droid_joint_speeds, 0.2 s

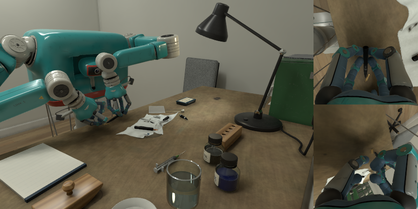R joints 35 53 -36 132 84 -73 -30, 318 -121 26, -9 63 -77, -11 77 63, 6, tips 0 0 123, 19 0 91, 0 20 91, -19 0 91. L joints 96 14 -83 106 -92 93 151, 306 -9 29, 6 21 -98, 77 62 18, 15, tips 0 14 122, 14 0 122, 0 -14 122, -14 0 122. Torso joints 309. Camera 930 -500 315, -63 72 -31, 75 66 -1

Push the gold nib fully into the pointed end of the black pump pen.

[0.24, -0.12, -0.10, -0.40, 0.49, -0.23, -0.82, 0.95, 0.000, 0.000, 0.000, 0.000, 0.000, 0.000, 0.000, 0.000, 0.000, 0.000, 0.000, 0.000, 0.02, -0.11, 0.03, -0.07, 0.14, 0.08, 0.51, 1.00, 0.000, 0.000, 0.000, 0.000, 0.000, 0.000, 0.000, 0.000, 0.000, 0.000, 0.000, 0.000, 0.000]
